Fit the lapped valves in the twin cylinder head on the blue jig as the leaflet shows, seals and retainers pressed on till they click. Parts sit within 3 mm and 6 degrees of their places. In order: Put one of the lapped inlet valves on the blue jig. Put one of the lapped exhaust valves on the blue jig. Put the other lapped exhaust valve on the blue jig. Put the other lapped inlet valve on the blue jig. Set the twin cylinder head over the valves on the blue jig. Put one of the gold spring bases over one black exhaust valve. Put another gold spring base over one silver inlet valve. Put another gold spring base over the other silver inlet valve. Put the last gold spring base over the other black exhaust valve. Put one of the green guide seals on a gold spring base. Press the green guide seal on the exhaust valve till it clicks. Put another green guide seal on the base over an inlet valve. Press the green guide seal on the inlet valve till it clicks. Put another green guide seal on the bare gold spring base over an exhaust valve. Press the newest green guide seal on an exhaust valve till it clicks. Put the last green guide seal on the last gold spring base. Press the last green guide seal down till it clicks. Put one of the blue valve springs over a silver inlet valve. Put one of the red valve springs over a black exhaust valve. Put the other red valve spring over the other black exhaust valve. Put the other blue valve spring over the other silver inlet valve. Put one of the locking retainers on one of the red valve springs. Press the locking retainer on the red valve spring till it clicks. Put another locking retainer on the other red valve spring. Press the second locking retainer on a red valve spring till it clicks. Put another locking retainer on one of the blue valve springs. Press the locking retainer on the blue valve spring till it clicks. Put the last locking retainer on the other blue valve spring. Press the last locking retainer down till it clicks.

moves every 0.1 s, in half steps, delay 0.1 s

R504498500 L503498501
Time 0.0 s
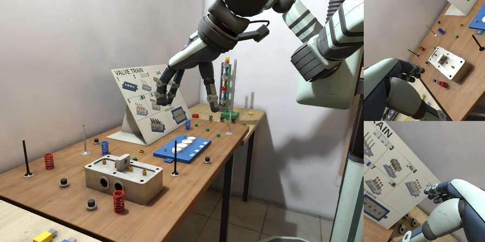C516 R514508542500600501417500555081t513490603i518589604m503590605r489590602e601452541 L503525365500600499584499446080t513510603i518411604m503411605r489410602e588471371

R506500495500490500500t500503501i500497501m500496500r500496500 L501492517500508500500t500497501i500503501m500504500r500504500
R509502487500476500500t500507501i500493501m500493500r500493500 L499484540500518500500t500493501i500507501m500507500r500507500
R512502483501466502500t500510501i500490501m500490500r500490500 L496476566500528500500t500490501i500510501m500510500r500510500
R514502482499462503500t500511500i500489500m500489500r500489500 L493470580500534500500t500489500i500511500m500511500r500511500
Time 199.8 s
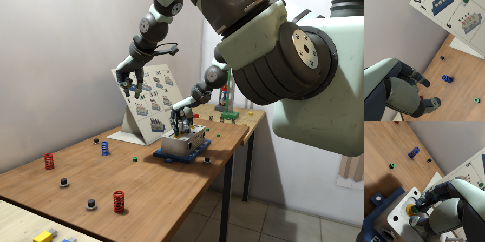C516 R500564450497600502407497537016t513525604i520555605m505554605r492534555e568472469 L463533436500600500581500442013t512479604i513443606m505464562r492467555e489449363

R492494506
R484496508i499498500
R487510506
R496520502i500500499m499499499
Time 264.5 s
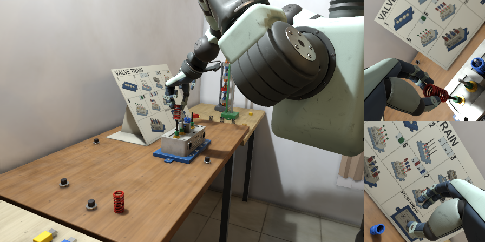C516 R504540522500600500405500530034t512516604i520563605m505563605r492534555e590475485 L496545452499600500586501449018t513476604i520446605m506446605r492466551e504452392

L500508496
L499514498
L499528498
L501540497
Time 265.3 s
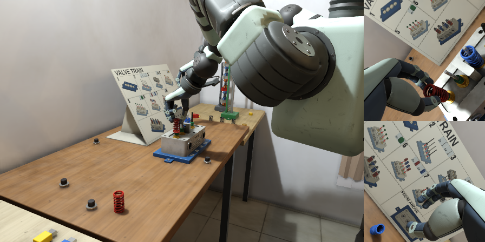C516 R504540522500600500405500530034t512516604i520563605m505563605r492534555e590475484 L496558452499600500586501449018t513476604i520446605m506446605r492466551e503459399

L501518497
hold
hold
hold
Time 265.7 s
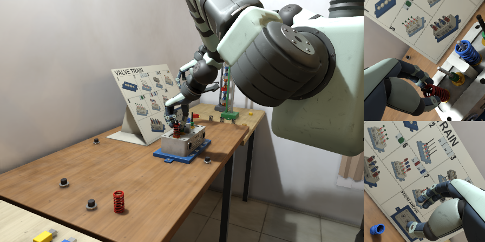C516 R504540522500600500405500530034t512516604i520563605m505563605r492534555e590475484 L496561452499600501586501449018t513476604i520446605m506446605r492466551e503461401

hold
Lt501498500m500501501
Lt501500500i500500501m500501500
Lt500501500i500499500m500499500
Li500499500
Lt500501500i500498500m500498500
Lt500502500i500498500m500498500
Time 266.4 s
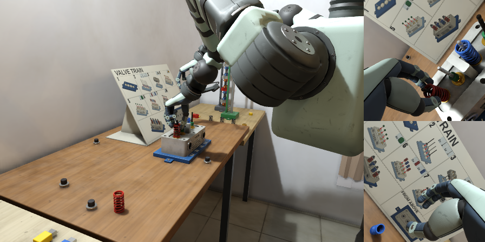C516 R504540522500600500405500530034t512516604i520563605m505563605r492534555e590475485 L496561452499600500586501449020t513478604i520445606m506445605r492466551e503461400

Lt500503500i500497500m500497500
Li500497500m500497500r500500502
Li500497500m500497500r500500503
Lr500500504
Lt500501500
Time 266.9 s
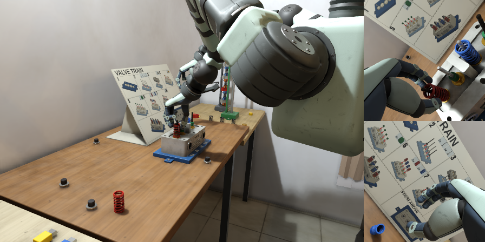C516 R504540522500600500405500530034t512516604i520563605m505563605r492534555e590475485 L496561452499600500586501449026t513480604i520441606m506441605r492466552e503461401

hold
L501484497
L501458497
L491448491500510500500r500500501
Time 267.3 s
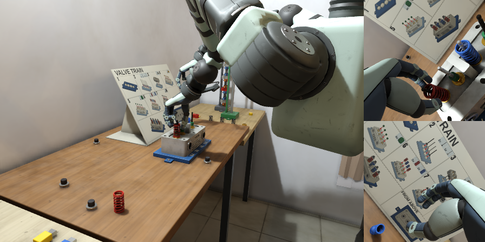C516 R504540522500600500405500530034t512516604i520563605m505563605r492534555e590475485 L496559452499600500586501449028t513481604i520440606m506440605r492466555e503458398

L478456477500524500500
L461476463502534499500t500503500i500497500m499497500e434488425
L449492453502538499500
L442504448499540498500
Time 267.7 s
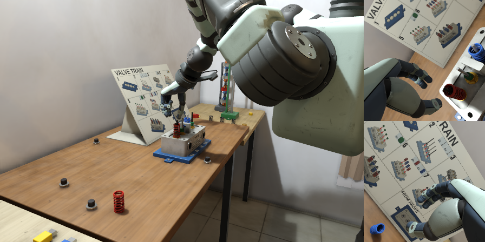C516 R505540522500600500405500530034t512516604i520563605m505563605r492534555e590475484 L490551447499600501575501434030t513482604i520439606m505439605r492466556e492454383

L441510444499540498500m500499500
L442514441500540500500
L443516440500540500500
L449516438500540500500
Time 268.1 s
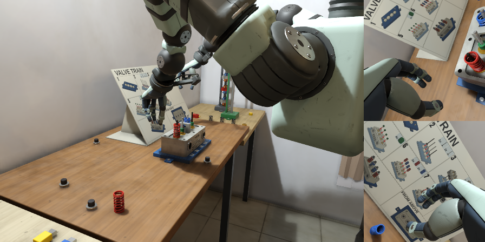C516 R504540522500600500405500530034t512516604i520563605m505563605r492534555e590475485 L477554435500600500553500415034t513484604i520437606m505437605r492466556e476461359

L458516434500542500500
L469518429501542502500
L475518428501540502500
L480516425500540500500e496562402
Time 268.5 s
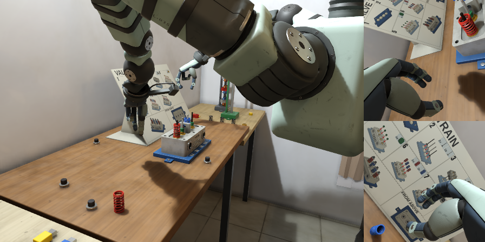C516 R504540522500600500405500530034t512516604i520563605m505563605r492534555e590475485 L468558421500600500527500404034t513484604i520437606m505437605r492466556e470473334

L484516424498540501500e504562405
L489516421499540503500
L493516419499540503500
L497514428501536502500e518592430
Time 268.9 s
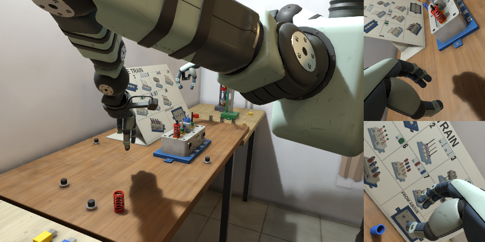C516 R504540522500600500405500530034t512516604i520563605m505563605r492534555e590475485 L465561406500600500501500400034t513484604i520437606m505437605r492466556e472483318

L502512444500530500500e509632449
L503510450498526501500
L501510446496522502500
L503510437497528504500e520568486
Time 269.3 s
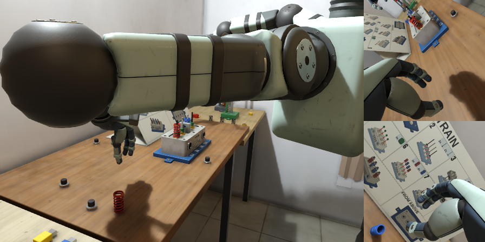C516 R504540522500600500405500530034t512516604i520563605m505563605r492534555e590475485 L465565393500600501476501403034t513484604i520437606m505437605r492466556e476515306

L508514419498534501500e526542479
L510514418498534501500e526516475
L508512432499528503500e518496478
L505506460498518501500
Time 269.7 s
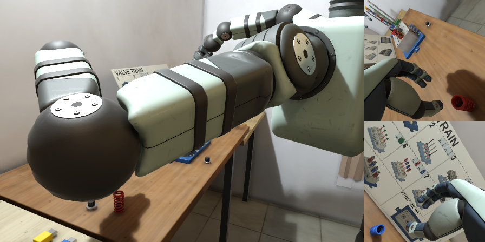C516 R504540522500600500405500530034t512516604i520563605m505563605r492534555e590475485 L466567379500600500456500410034t513484604i520437606m505437605r492466556e481522302

hold
hold
hold
hold
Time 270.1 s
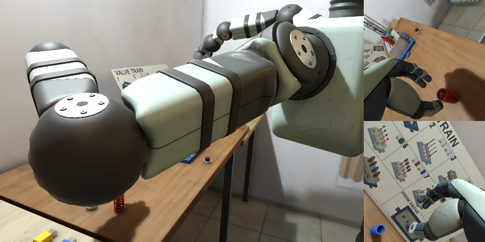C516 R504540522500600500405500530034t512516604i520563605m505563605r492534555e590475485 L466568374500600500449500414034t513484604i520437606m505437605r492466556e482521301

hold
hold
hold
L504498500
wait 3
L502520499
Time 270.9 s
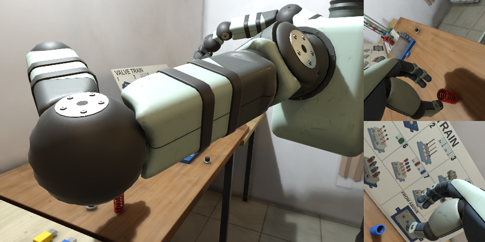C516 R504540522500600500405500530034t512516604i520563605m505563605r492534555e590475484 L466568374500600500449499414034t513484604i520437606m505437605r492466556e482521301

L502540499499500503500e502488495
L502542499e502486495
L504532498e498482496
L502518499e499486498
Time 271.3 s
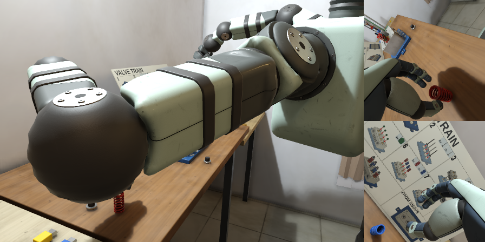C516 R504540522500600500405500530034t512516604i520563605m505563605r492534555e590475484 L466575374499600499449498414034t513484604i520437606m505437605r492466556e482519300

Le500494500
hold
Lt500498500i500503500m500501500
Lt500495500i500506500m500505500
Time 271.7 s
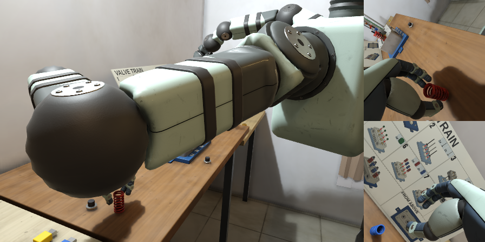C516 R504540522500600500405500530034t512516604i520563605m505563605r492534555e590475485 L466577374498600499449499414034t513484604i520437606m505437605r492466556e482518300

L504498500i500506500
Lt500495500i500506500m500505500
Lt500496500m500504500
L502498499t500497499i499503499m500501499r500500499
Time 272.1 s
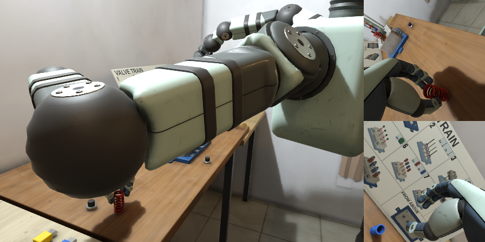C516 R504540522500600500405500530034t512516604i520563605m505563605r492534555e590475485 L466577374499600499449499414024t513479604i520443606m505442605r492466556e482518300

Lt499500500i500501500m500501500r500501500
Lt500499500i500502500
Lt500497499i500503499m500502500r500500499
Li500502499r500500498
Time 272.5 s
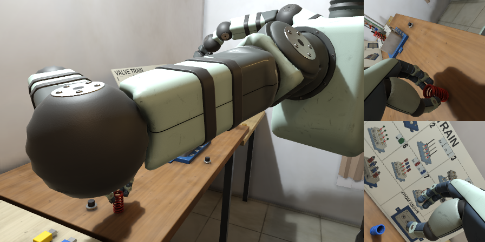C516 R504540522500600500405500530034t512516604i520563605m505563605r492534555e590475485 L466577374499600499449499414020t513478604i520445606m505444605r492466556e482518300

Lt500496499i499503499r500500497
hold
Lr500500498
L503494501r500499498
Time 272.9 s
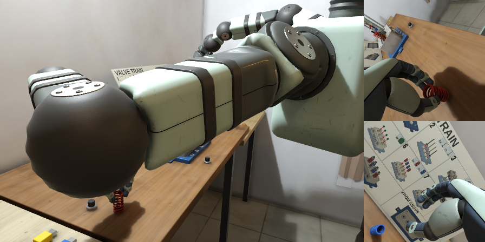C516 R504540522500600500405500530034t512516604i520563605m505563605r492534555e590475485 L466577374499600499449498414018t512477604i520446605m505445605r492466553e482518300

L504478503500496500500
L506460508500490500500
L517444532500480500500e496490502
L530438559500470500500e486476509
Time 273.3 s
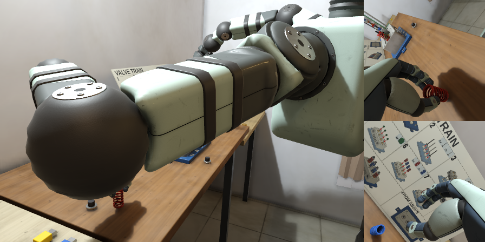C516 R504540522500600500405500530034t512516604i520563605m505563605r492534555e590475485 L467572375499600499454499411018t512477604i520446605m505445605r492466551e482518300

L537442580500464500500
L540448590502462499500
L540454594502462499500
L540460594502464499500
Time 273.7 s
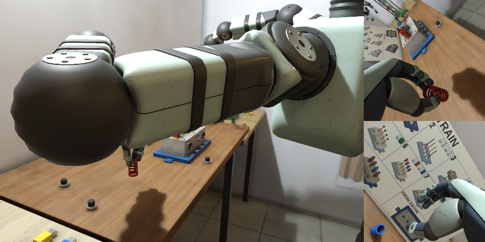C516 R504540522500600500405500530034t512516604i520563605m505563605r492534555e590475484 L473561390498600499475499403018t512477604i520446605m505445605r492465551e478511303

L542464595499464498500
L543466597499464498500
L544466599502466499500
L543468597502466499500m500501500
